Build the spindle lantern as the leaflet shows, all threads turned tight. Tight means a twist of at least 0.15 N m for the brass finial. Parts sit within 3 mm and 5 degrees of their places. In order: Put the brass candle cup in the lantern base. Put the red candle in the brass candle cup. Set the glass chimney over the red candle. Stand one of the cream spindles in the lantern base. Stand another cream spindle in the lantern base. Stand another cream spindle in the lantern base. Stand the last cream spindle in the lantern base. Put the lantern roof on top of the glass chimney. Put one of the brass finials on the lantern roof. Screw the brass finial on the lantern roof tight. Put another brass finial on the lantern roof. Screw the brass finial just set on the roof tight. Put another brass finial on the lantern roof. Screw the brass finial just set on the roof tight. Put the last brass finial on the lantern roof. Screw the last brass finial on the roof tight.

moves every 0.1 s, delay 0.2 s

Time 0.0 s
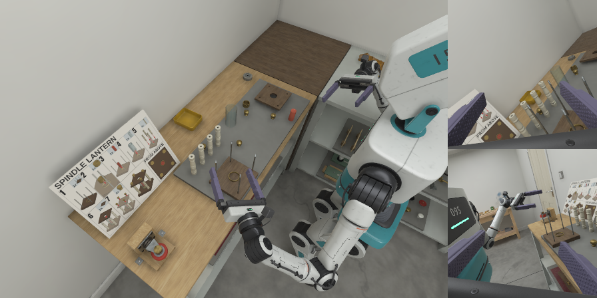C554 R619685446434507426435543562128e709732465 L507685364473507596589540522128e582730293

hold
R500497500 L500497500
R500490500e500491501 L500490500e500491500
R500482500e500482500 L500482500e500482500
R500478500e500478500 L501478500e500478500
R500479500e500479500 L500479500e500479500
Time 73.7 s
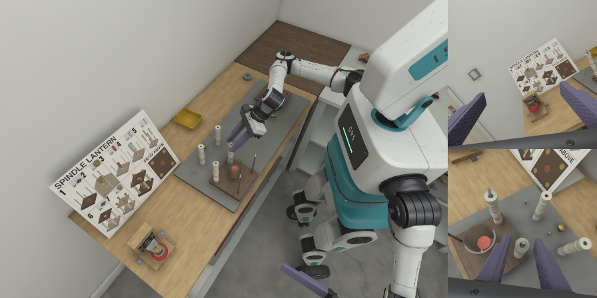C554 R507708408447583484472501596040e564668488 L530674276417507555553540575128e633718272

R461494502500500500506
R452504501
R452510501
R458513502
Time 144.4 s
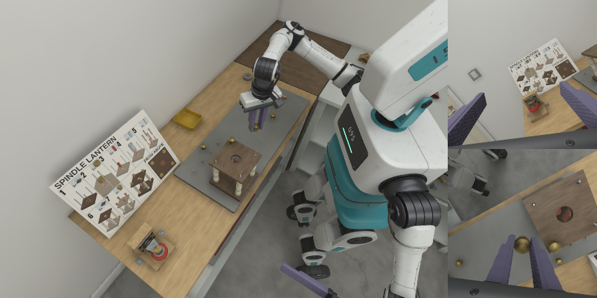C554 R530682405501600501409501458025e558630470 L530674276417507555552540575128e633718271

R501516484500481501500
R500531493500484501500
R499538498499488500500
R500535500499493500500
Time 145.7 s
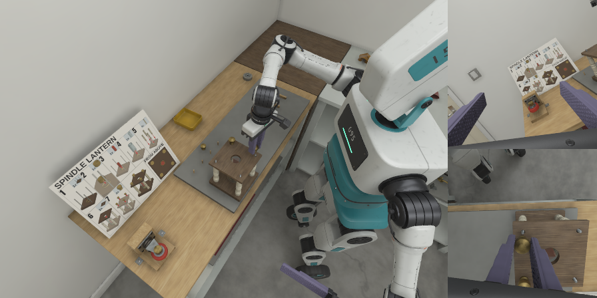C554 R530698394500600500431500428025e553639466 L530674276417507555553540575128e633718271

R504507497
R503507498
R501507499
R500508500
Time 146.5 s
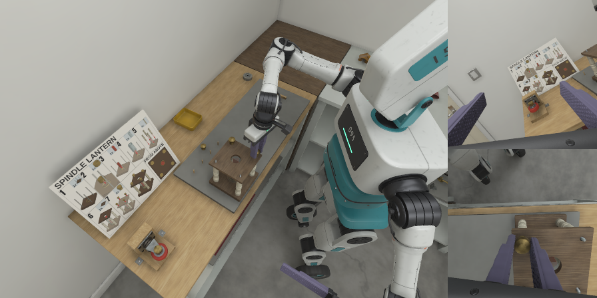C554 R532703393500600500431500428025e552641465 L531673276417507555553540575128e633718271

hold
hold
R501501500500521500500e501495500
R501501500500543500500
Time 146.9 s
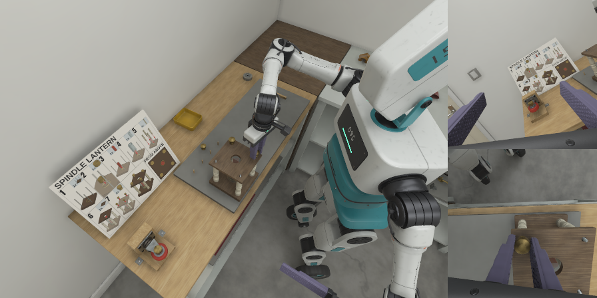C554 R532705393500600500431500428025e552642465 L530674276417507555553540575128e633718271

R501501500500551500500
R501501500500551500500
R501501500500551500500e502492500
R501501500500551500500
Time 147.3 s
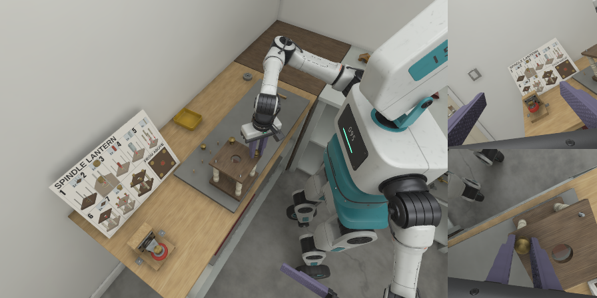C554 R532705393500600500402500481025e553639465 L530674276417507555553540575128e633718271

R501501500500551500500
R501501500500551500500
R501501500500551500500e503490499
R501501500500551500500
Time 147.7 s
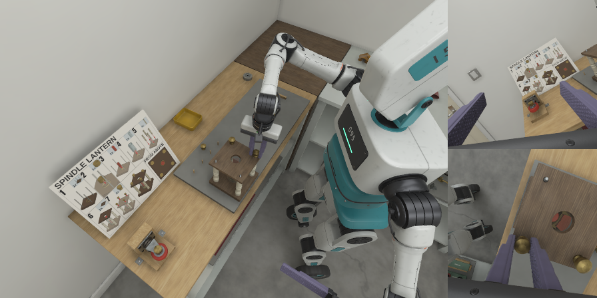C554 R532705393500600500417500556025e553636465 L530674276417507555553540575128e633718271

R501502500500551500500
R501502500500550500500
R501502500500551500500
R501502500500551500500
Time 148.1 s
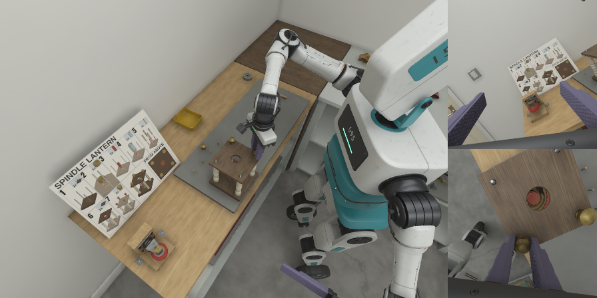C554 R532705393500600500480500598025e555632465 L530674276417507555553540575128e633718271

R501502500500551500500e503489497
R501502500500551499500
R501502500500551499500
R501502500500551500500
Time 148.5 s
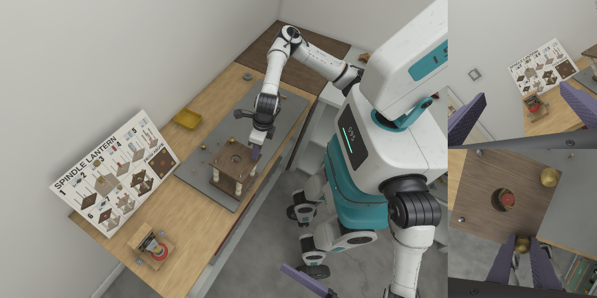C554 R532705393500600500555500584025e556628464 L530674276417507555553540575128e633718271

R501502500500551500500
R501502500500547499513
R501502500500529499500
R501502500501510500500
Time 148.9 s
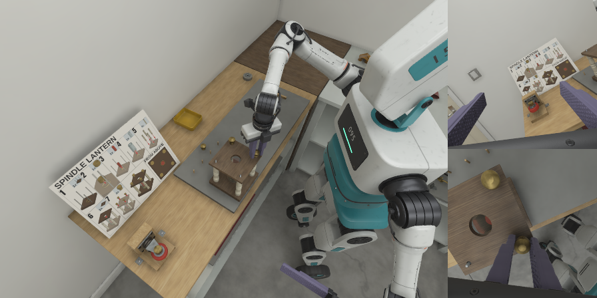C554 R532705393500600500598500522025e557624463 L530674276417507555553540575128e633718271

hold
R500499500500496500500
R500499500499477500500
R499500500500457500500e498507503
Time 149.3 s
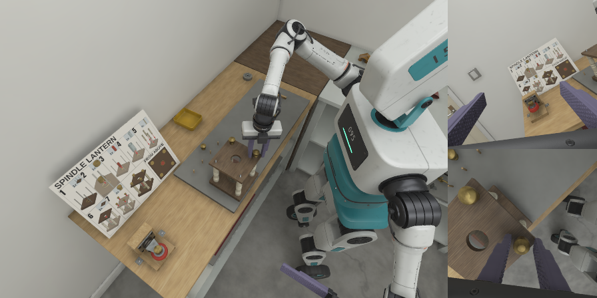C554 R532706393500600501600500505038e557624462 L530674276417507555553540575128e633718271

R499500500500448500500
R500500500500447500500
R500500500500447500500
R501500500500447500500
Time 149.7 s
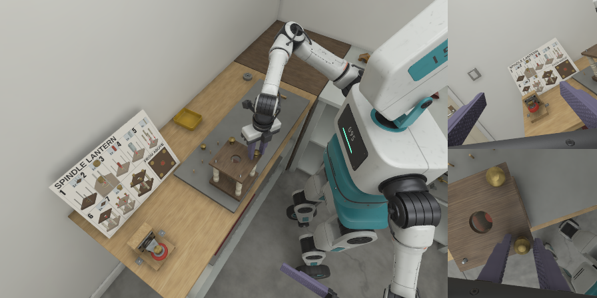C554 R532705393500600500577500564038e556628464 L530674276417507555553540575128e633718271

R500500500500447500500
R500500500500447500500e498506501
R499501500500447500500
R500500500500447500500
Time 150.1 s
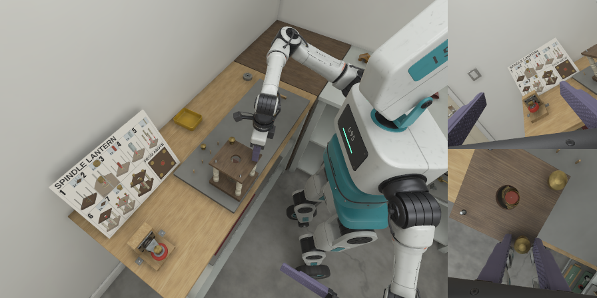C554 R532705393500600500506500600038e555632464 L530674276417507555553540575128e633718271

R500500500500447500500
R500500500500447500500
R500500500500447500500
R500500500500447500500
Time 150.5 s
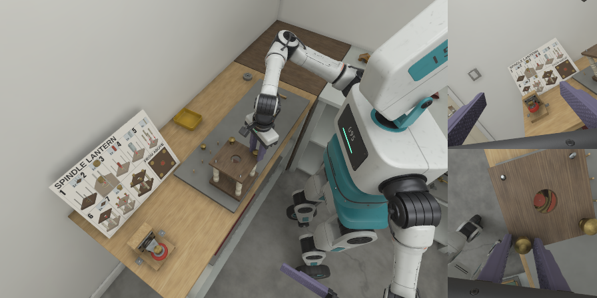C554 R532705393500600500432500573038e553636465 L530674276417507555553540575128e633718271

R500501500500447500500e499505501
R500500500500447500500
R500500500500447500500
R500500500500447499500
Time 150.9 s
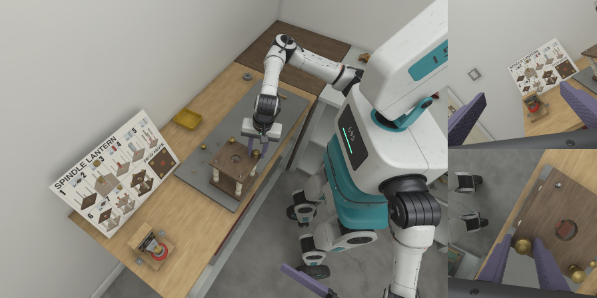C554 R532705393500600500400500501038e553639465 L530674276417507555553540575128e633718271

R500500500500447499500
R500500500500447500500
R500501500500447500500e499503499
R500500500500447500500
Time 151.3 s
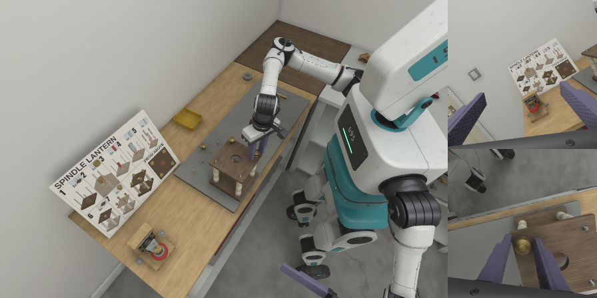C554 R532705393500600500431500428038e552643465 L530674276417507555553540575128e633718271

R500500500500447500500
R500500500500447500500
R500500500500447500500
R500500500500447500500
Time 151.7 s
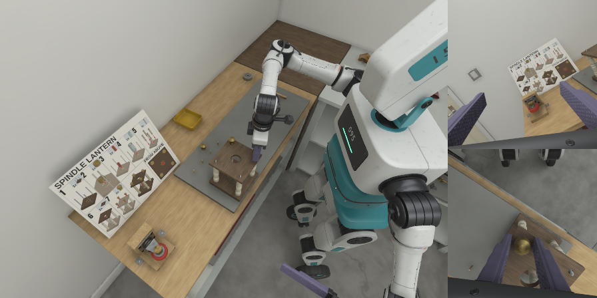C554 R532705393500600500505500400038e552645465 L530674276417507555553540575128e633718271

R500500500500447500500e500502501
R500500500500450500500
R500500500500469500500
hold
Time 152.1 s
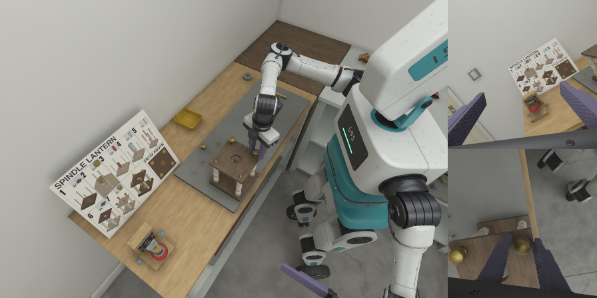C554 R532705393500600500576500434038e551647465 L530674276417507555553540575128e633718271

R500500500500499501500
R500500500500500501479
hold
hold
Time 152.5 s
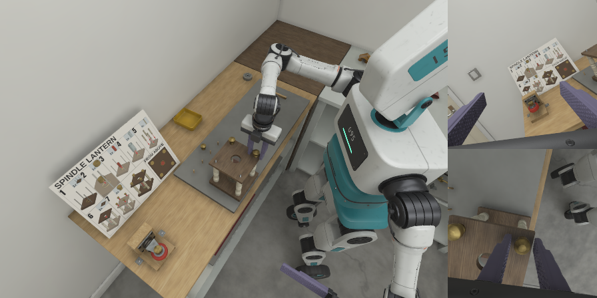C554 R532705393500600500586500449038e551647465 L530674276417507555553540575128e633718271

hold
hold
hold
R501500500500504499500
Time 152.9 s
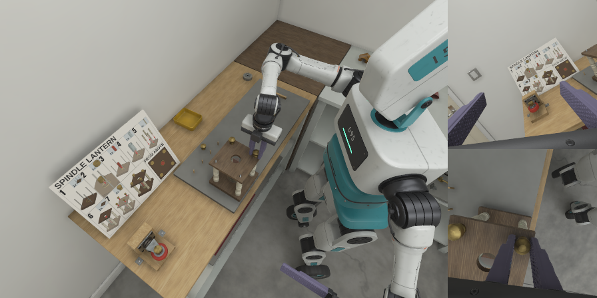C554 R532705393500600500586500449026e551647465 L530674276417507555553540575128e633718271

R501500500500523499500
R501500500500543500500
R501500500500551500500
R501500500500552500500
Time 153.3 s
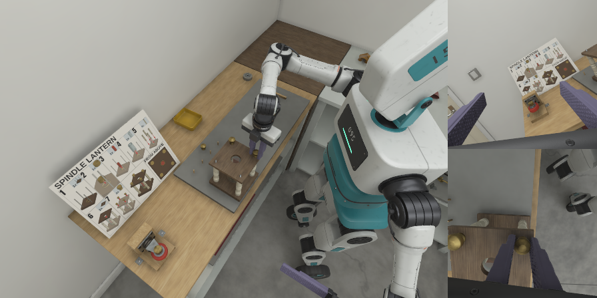C554 R532705393500600500564500423026e551646465 L530674276417507555553540575128e633718271

R501501500500553500500e501493500
R501501500500553500500
R501501500500553500500
R501501500500553499500
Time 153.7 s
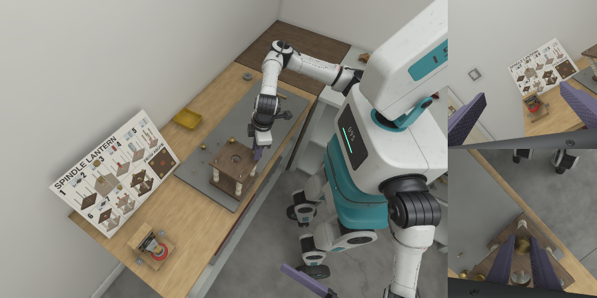C554 R532705393499600500489500401026e552644465 L530674276417507555553540575128e633718271

R501501500500553499500
R501501500500553500500e502492500
R501501500500553500500
R501501500500553500500
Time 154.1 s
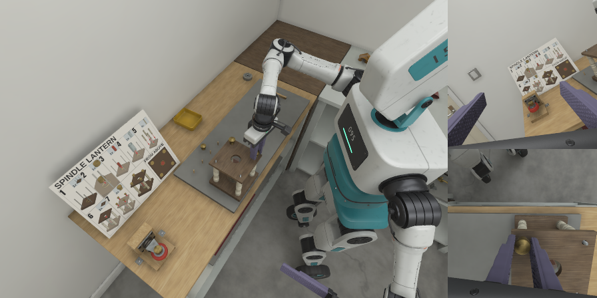C554 R532705393500600500420500440026e552641465 L530674276417507555553540575128e633718271

R501501500500554500500
R501501500500553500500
R501501500500553500500e502491500
R501501500500553500500
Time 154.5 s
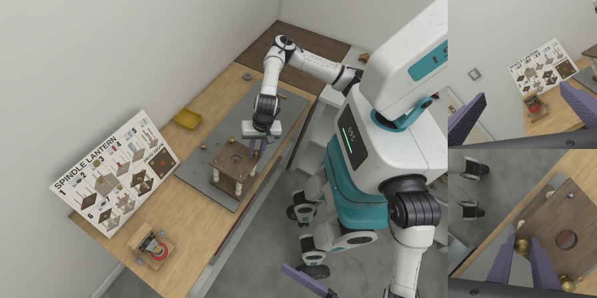C554 R532705393500600500401500517026e553639465 L530674276417507555553540575128e633718271

R501501500500553500500
R501501500500553500500
R501501500500553500500
R501501500500553500500e503490498
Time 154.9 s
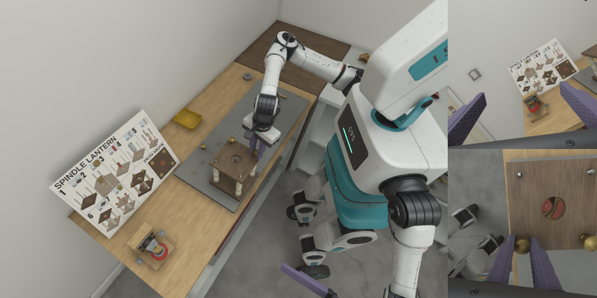C554 R532705393500600500445500583026e554635465 L530674276417507555553540575128e633718272

R501501500500553500500
R501501500500553500500
R501501500500553500500
R501501500500553500500
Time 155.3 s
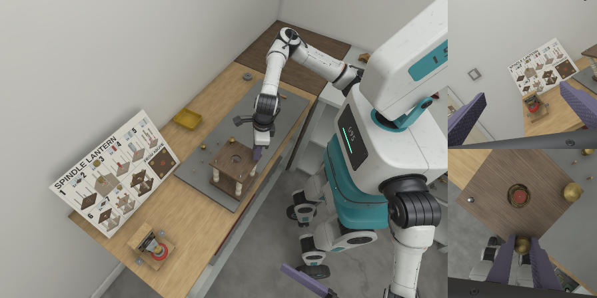C554 R532705393500600500523500597026e555631464 L530674276417507555553540575128e633718271

R501501500500553499500e504488497
R501501500500553499500
R501501500500553500500
R501501500501550500500
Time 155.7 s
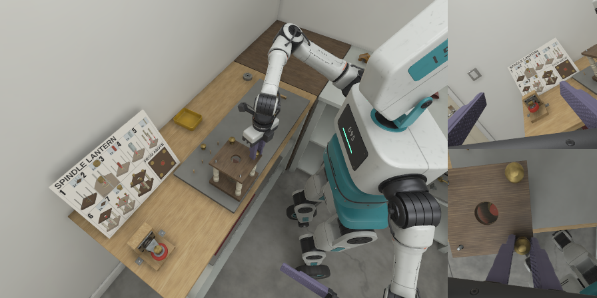C554 R532706393500600500586500550026e557626463 L530674276417507555553540575128e633718271

R501501500501531500500
R501501500500510500500
hold
hold
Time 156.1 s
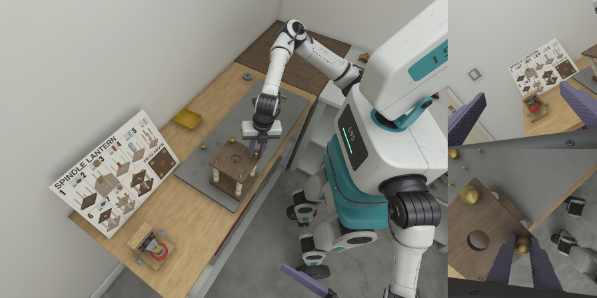C554 R532706393500600500600500505026e558624462 L530674276417507555553540575128e633718271

R500500500500500500500
hold
hold
hold
R500500500500500500513
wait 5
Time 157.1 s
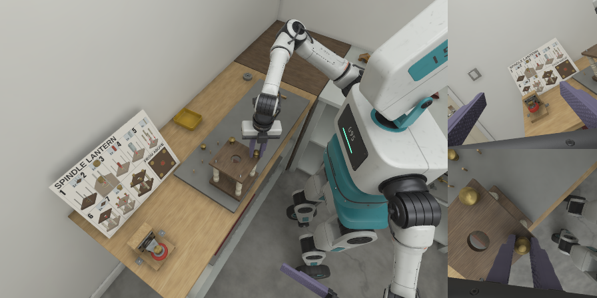C554 R532706393500600500600500504038e558624462 L530674276417507555553540575128e633718271

R500500500500491500500
R500500500500470500500
R500501500500453500500
R501501500500448499500
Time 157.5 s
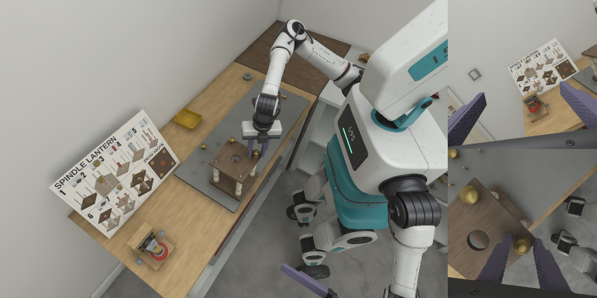C554 R532706393500600500599500516038e557625463 L530674276417507555553540575128e633718271

R500500500500447500500
R500500500500447500500
R500500500500447500500
R500500500500447500500e498507502
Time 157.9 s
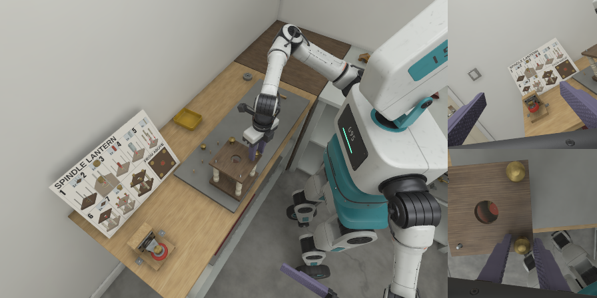C554 R532706393500600500558500582038e555630464 L530674276417507555553540575128e633718271

R500500500500447500500
R500500500500447500500
R500501500500447500500
R500500500500447500500
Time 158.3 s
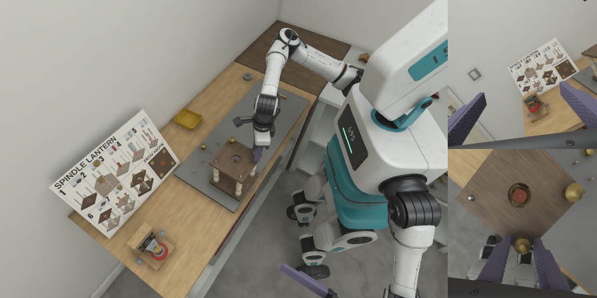C554 R532706393500600500480500598038e554634465 L530674276417507555553540575128e633718271

R500500500500447500500
R500500500500447500500e499505501
R500501500500447499500
R500500500500447500500
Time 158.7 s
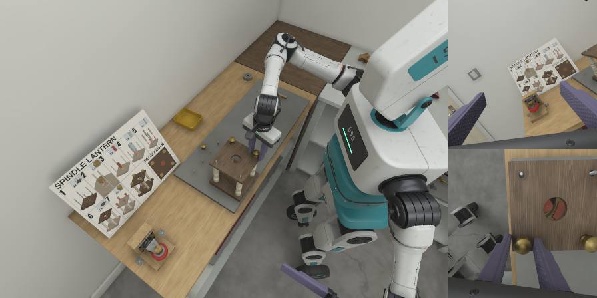C554 R532706393500600500415499553038e553638465 L530674276417507555553540575128e633718271

R500500500500447500500
R500500500500447500500
R500500500500447499500
R500500500500447499500e499504500
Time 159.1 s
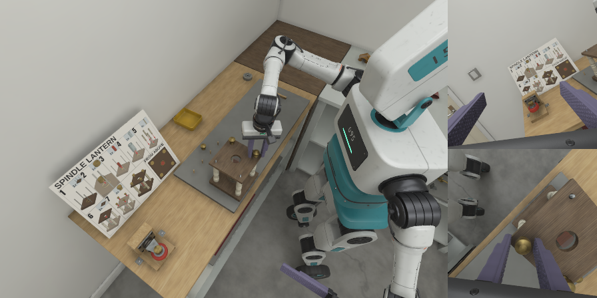C554 R532706393500600500403500475038e552641465 L530674276417507555553540575128e633718271

R500500500500447500500
R500500500500447500500
R500500500500447500500
R500500500500447500500
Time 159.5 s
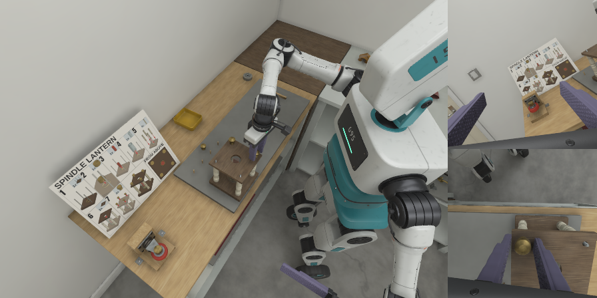C554 R532706393500600500452500412038e552644465 L530674276417507555553540575128e633718271

R500500500500447500500
R500500500500447500500e500502501
R500500500500446500500
R500500500500446500500
